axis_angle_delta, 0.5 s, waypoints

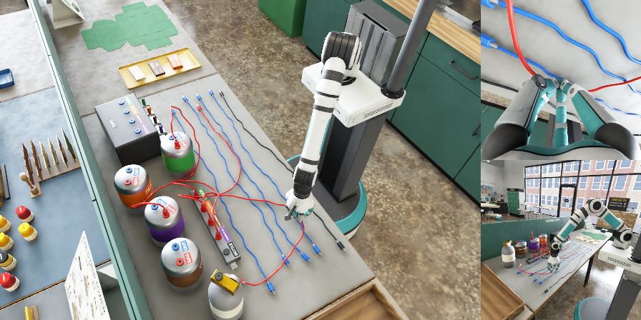R 472 361 44, 0 0 -100, -42 -91 0, 6, tips 0 -10 146, 4 -1 149, 6 9 145, -7 10 147, -15 -4 147. Base. Camera 1008 910 1285, -30 -56 -78, -88 47 0

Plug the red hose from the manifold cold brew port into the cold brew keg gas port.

position: -7.3 -4.0 0.0; rotation: -0.06 0.20 0.98 2.8; gripper: 1.3; thumb: 0.0 1.9 -1.3; index: -3.1 1.0 -2.6; middle: -1.7 -2.2 -2.1; ring: 1.8 -2.5 -2.3; little: 3.2 1.0 -2.4
base: 0.0 0.0 0.0
